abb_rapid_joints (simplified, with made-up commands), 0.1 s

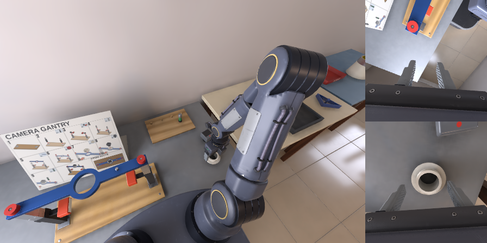R joints 9 23 -19 134 -34 18 -2, 291 -313 67, 0 1 -100, 13 -99 -1, 82. L joints -2 -19 -25 100 -26 89 -92, 241 438 372, 0 0 -100, -93 -36 0, 41. Torso joints 501. Base. Camera 41 -31 759, 57 -25 -78, -41 -91 0
T_ROB_R: MoveAbsJ [9.1,23.3,-18.9,133.7,-34.0,18.3,-1.9], v10, fine, tool0;
T_ROB_R: g_MoveTo 81.7;
T_ROB_L: MoveAbsJ [-2.3,-18.6,-24.9,100.2,-26.0,88.7,-91.9], v10, fine, tool0;
T_ROB_L: g_MoveTo 40.7;
Set_torso [501.2];
Set_base [0.0,0.0,0.0];

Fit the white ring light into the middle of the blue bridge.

T_ROB_R: MoveAbsJ [9.2,24.1,-19.5,133.6,-34.5,17.4,-1.7], v50, fine, tool0;
